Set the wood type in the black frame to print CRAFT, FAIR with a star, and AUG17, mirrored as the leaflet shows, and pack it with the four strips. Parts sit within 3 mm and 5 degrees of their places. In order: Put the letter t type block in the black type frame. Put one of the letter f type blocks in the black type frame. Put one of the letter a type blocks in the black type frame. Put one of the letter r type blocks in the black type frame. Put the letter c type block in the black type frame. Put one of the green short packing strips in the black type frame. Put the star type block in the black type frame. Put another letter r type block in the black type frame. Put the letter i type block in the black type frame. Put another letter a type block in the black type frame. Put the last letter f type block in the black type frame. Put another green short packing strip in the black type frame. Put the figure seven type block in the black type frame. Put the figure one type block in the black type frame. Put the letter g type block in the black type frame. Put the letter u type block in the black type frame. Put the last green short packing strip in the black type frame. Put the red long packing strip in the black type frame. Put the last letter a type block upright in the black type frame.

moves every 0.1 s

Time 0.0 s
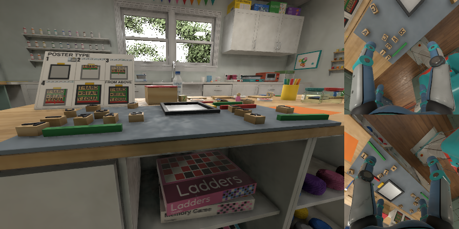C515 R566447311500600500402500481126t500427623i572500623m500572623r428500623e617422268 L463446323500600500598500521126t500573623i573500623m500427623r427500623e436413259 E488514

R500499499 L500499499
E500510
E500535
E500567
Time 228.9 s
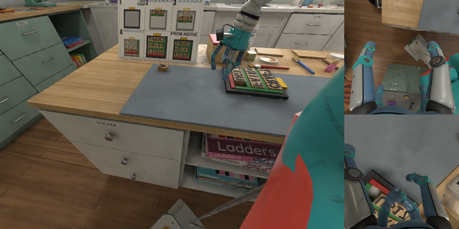C545 R541552363479598505521499598068t500402605i522500625m500483579r482500623e610463329 L419435295500600500573500568126t500573623i573500623m500427623r427500623e426414231 E458545

R447498524498503494500
R447498524498503494500
R447499525499503494500e445532526
R448499525499503494500
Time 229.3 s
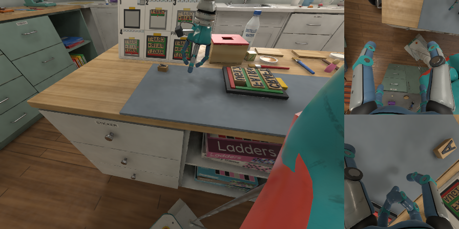C545 R518552374489599503526500597068t500402605i523500624m500483579r483500623e591482340 L419435295500600500573500568126t500573623i573500623m500427623r427500623e426414231 E458545

R447498525499502494500
R448498524499502494500
R453498522498503494500
R459498519499502495500
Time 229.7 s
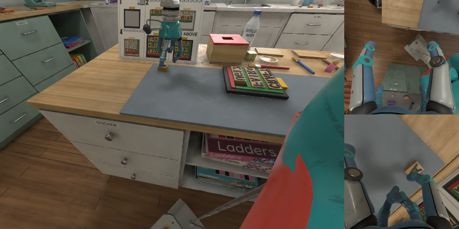C545 R496552384498600500529501596068t500402605i523500624m500483579r483500623e561488346 L419435295500600500573500568126t500573623i573500623m500427623r427500623e426414231 E458545

R473499512500501497500
R487499506500501499500
hold
hold
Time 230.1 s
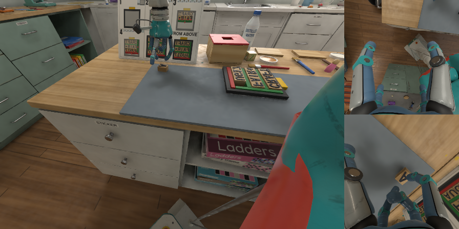C545 R490552386500600499530501595068t500402605i523500624m500483579r483500623e549488345 L419435294500600500573500568126t500573623i573500623m500427623r427500623e426414231 E458545

R501498500
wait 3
Ri507500499r490500500
Rr489500500
Ri506500500r488500500
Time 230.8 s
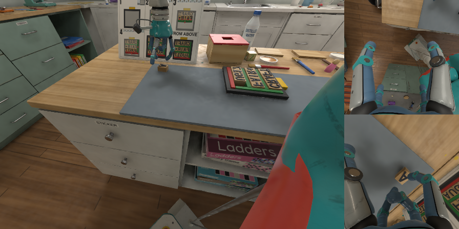C545 R490552387500600500530500595068t500402605i527500623m500483579r478500623e549488346 L419435294500600500573500568126t500573623i573500623m500427623r427500623e426414231 E458545

hold
hold
hold
hold
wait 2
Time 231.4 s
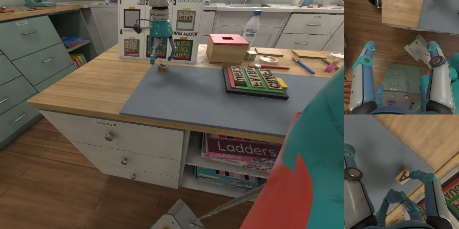C545 R490552387500600500530500595068t500402605i530500623m500483579r470500623e549488346 L419435294500600500573500568126t500573623i573500623m500427623r427500623e426414231 E458545

R500501501
R501503503500501500500
R501508503
R500514502
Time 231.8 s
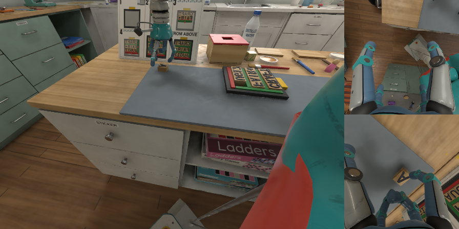C545 R490555388500600500531501595068t500402605i530500623m500483579r470500623e548489345 L419435294500600500573500568126t500573623i573500623m500427623r427500623e426414231 E458545

R500517501
R501515501
R501510499
R500504499
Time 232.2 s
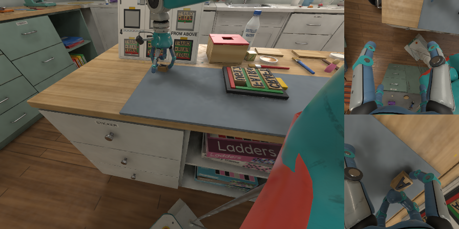C545 R490561388500600500531501595068t500402605i530500623m500483579r470500623e545492344 L419435294500600500573500568126t500573623i573500623m500427623r427500623e426414231 E458545

R500501499
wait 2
R501498500
Ri492500500r509500500
Ri490500500r510500500
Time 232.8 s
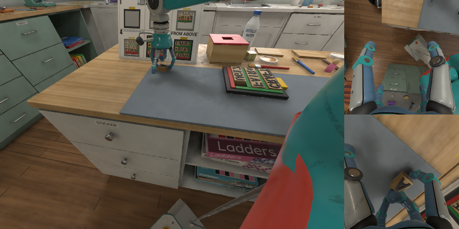C545 R490562388500600500531500595068t500402605i529500623m500483579r472500623e545492344 L419435294500600500573500568126t500573623i573500623m500427623r427500623e426414231 E458545

hold
Ri491500499r508500500
Ri487500497r512500498
Rr515500497
Ri487500496r517500494
Rr519500492
Rr519500492
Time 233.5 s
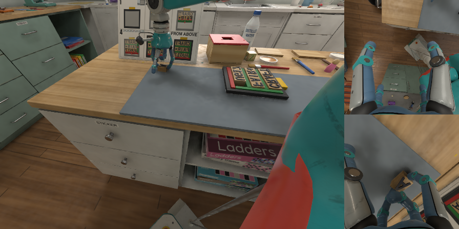C545 R490561388500600500531500595068t500402605i525500625m500483579r477500625e545492344 L419435294500600500573500568126t500573623i573500623m500427623r427500623e426414231 E458545

hold
hold
R500495499
R500489499
R500480500
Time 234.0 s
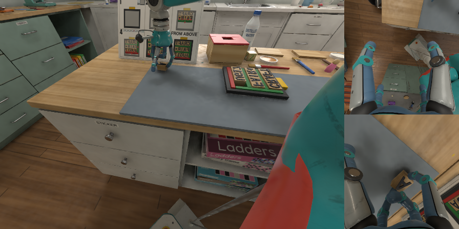C545 R490559388500600500531500595068t500402605i526500626m500483579r478500625e546491344 L419435295500600500573500568126t500573623i573500623m500427623r427500623e426414231 E458545

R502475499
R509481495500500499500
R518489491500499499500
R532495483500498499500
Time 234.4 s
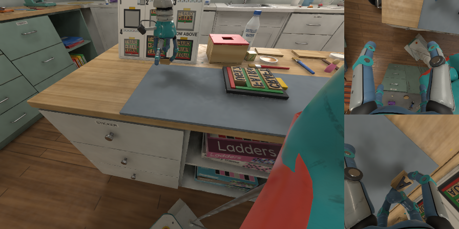C545 R496552385501600500530500595068t500402605i527500626m500483579r478500625e553488346 L419435295500600500573500568126t500573623i573500623m500427623r427500623e426414231 E458545

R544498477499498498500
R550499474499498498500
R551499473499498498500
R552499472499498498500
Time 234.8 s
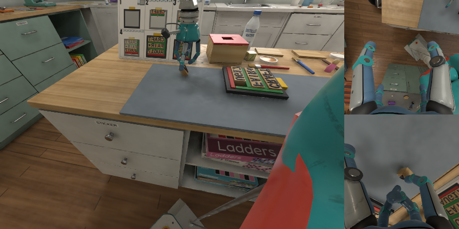C545 R518552374504600499527499596068t500402605i515500622m500483579r491500619e577484345 L419435294500600500573500568126t500573623i573500623m500427623r427500623e426414231 E458545

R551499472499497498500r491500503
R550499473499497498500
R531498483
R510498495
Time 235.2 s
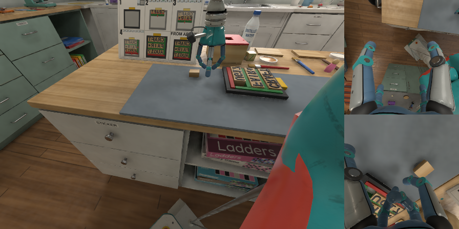C545 R534552365506600499524499597068t500402605i512500621m500483579r482500623e594477339 L419435294500600500573500568126t500573623i573500623m500427623r427500623e426414231 E458545

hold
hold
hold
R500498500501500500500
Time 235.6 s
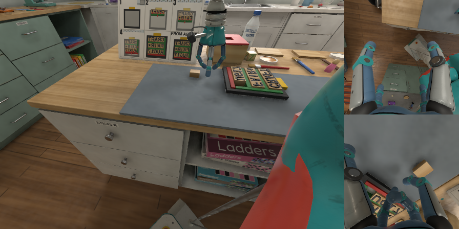C545 R534552366506600499524500597068t500402605i512500621m500483579r480500623e595477339 L419435294500600500573500568126t500573623i573500623m500427623r427500623e426414231 E458545

R498497501502500500500
R493496505505499501500
R489495508507498502500
R486496510509498502500
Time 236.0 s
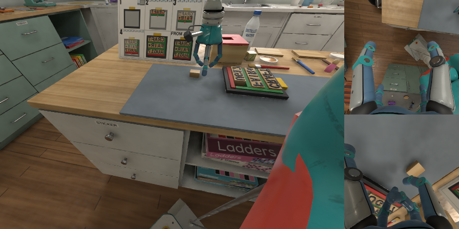C545 R531551369504600507522492597068t500402605i512500621m500483579r480500623e594477340 L419435294500600500573500568126t500573623i573500623m500427623r427500623e426414231 E458545

R485497512511498502500
R486498511511499502500
R489499509509499502500
R493499506506499502500
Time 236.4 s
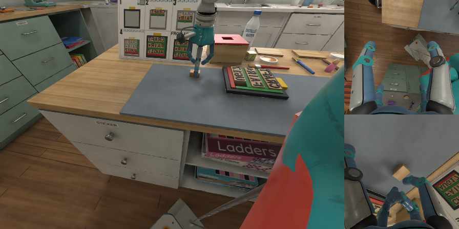C545 R525551374501598521520479596068t500402605i512500621m500483579r480500623e591479341 L419435294500600500573500568126t500573623i573500623m500427623r427500623e426414231 E458545

R497498503
hold
R500499500
hold
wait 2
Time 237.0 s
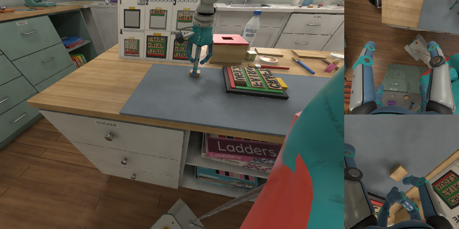C545 R524551374500597523520478595068t500402605i512500621m500483579r480500623e590479341 L419435294500600500573500568126t500573623i573500623m500427623r427500623e426414231 E458545

Ri512500501r488500500
hold
Ri513500502
Ri512500501
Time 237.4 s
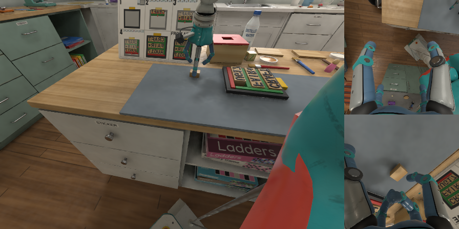C545 R524551374500597523520478595068t500402605i524500622m500483579r470500623e590479341 L419435294500600500573500568126t500573623i573500623m500427623r427500623e426414231 E458545

Ri509500501
hold
hold
hold
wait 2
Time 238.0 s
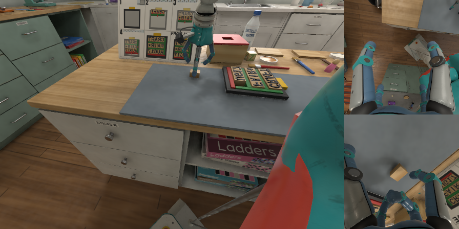C545 R524551374500597523520478595068t500402605i531500623m500483579r468500623e590479341 L419435294500600500573500568126t500573623i573500623m500427623r427500623e426414231 E458545

R501499499500501499500
R501503500500502497500
R500507500500502497500
R500512499
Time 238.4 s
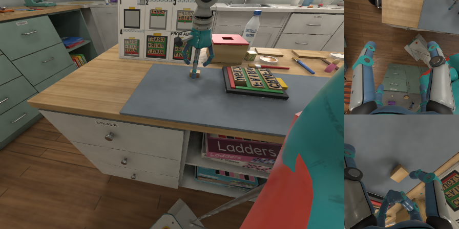C545 R524553374504597522522477595068t500402605i531500623m500483579r468500623e589481342 L419435295500600500573500568126t500573623i573500623m500427623r427500623e426414231 E458545

R501516500500501499500
R501517499
R500515499
R500510500
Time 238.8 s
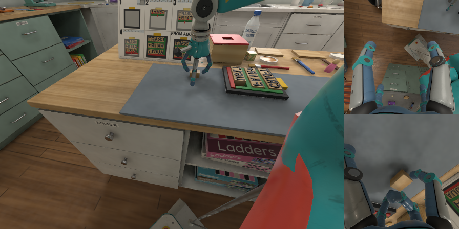C545 R524561374505597522522477595068t500402605i531500623m500483579r468500623e587485341 L419435294500600500573500568126t500573623i573500623m500427623r427500623e426414231 E458545

R501505500
hold
R500499499
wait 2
Ri491500500r508500500
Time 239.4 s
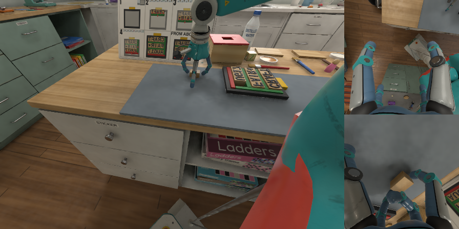C545 R524562374505597522522477595068t500402605i531500623m500483579r468500623e587486341 L419435294500600500573500568126t500573623i573500623m500427623r427500623e426414231 E458545

Ri489500500r512500500
hold
Ri494500500r508500500
Ri490500498r512500497
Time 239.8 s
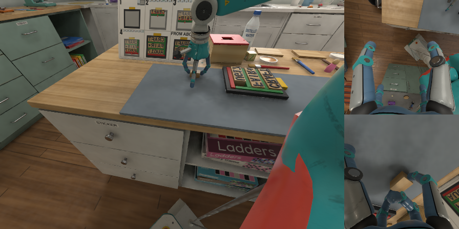C545 R524561374505597522522477595068t500402605i525500625m500483579r475500625e587486341 L419435294500600500573500568126t500573623i573500623m500427623r427500623e426414231 E458545

Ri485500497r514500497
Ri484500495
Ri482500493r513500496
Ri481500492
Ri481500492
hold
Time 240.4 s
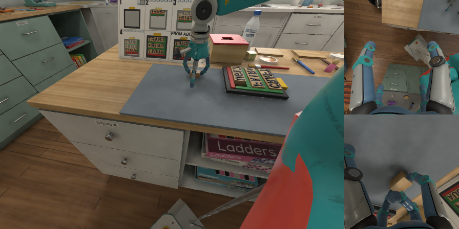C545 R524561374505597522522477595068t500402605i523500625m500483579r474500626e587486341 L419435294500600500573500568126t500573623i573500623m500427623r427500623e426414231 E458545

hold
R501498500
R501494500
R501489500
R501485499499501501500
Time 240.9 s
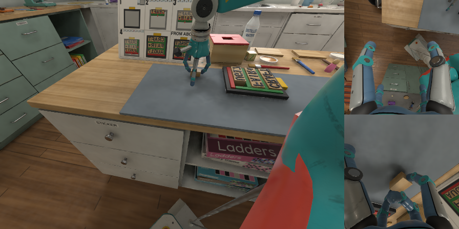C545 R524559375505597522522477595068t500402605i522500625m500483579r473500626e587485341 L419435294500600500573500568126t500573623i573500623m500427623r427500623e426414231 E458545

R500487499496504501500
R500492501492507502500
R500495502489511504500
R501496501487515505500
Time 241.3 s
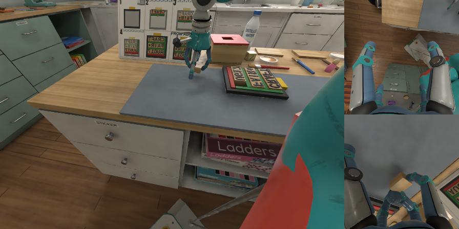C545 R524556375503599511533489594068t500402605i522500625m500483579r473500626e587483342 L419435295500600500573500568126t500573623i573500623m500427623r427500623e426414231 E458545

R501497501486516506500
R501498501485516508500
R501498501486515509500
R502498501487515509500
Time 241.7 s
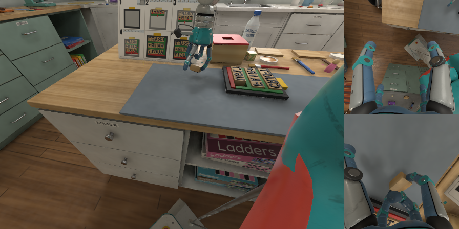C545 R524555375492599489555513583068t500402605i522500625m500483579r473500626e587485341 L419435295500600500573500568126t500573623i573500623m500427623r427500623e426414231 E458545

R502498501488516509500
R502498501488516510500
R503498501489516511500
R502498501490515512500
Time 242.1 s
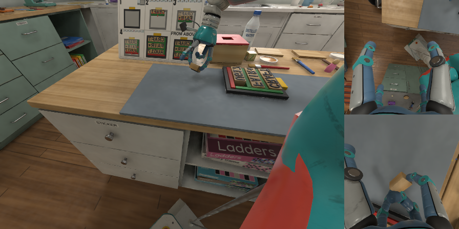C545 R525555375473593476569537562068t500402605i522500625m500483579r473500626e590487340 L419435295500600500573500568126t500573623i573500623m500427623r427500623e426414231 E458545

R502498501490515513500
R502498500491516513500
R502498500492516513500
R502498500493516514500
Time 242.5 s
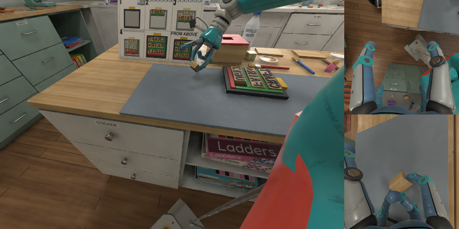C545 R525554375449581473572558539068t500402605i522500625m500483579r473500626e596490336 L419435294500600500573500568126t500573623i573500623m500427623r427500623e426414231 E458545

R502499500494514514500
R502500499495512512500
R501504499497508508500
R501508500499504504500
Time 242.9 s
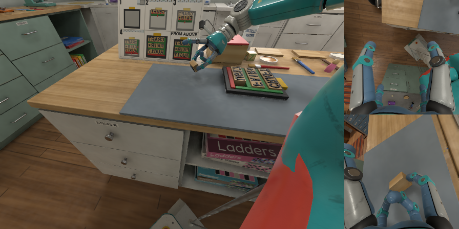C545 R525555375431569478566572521068t500402605i522500624m500483579r473500626e601494331 L419435294500600500573500568126t500573623i573500623m500427623r427500623e426414231 E458545

R500512500500502502500
R500513499
R500509499
R500505499
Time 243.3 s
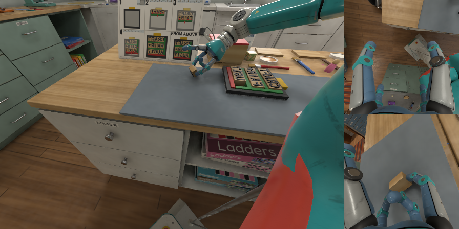C545 R525560375430568479565573520068t500402605i522500624m500483579r473500626e600498331 L419435294500600500573500568126t500573623i573500623m500427623r427500623e426414231 E458545

hold
R501499500
hold
hold
Ri509500500r498500500
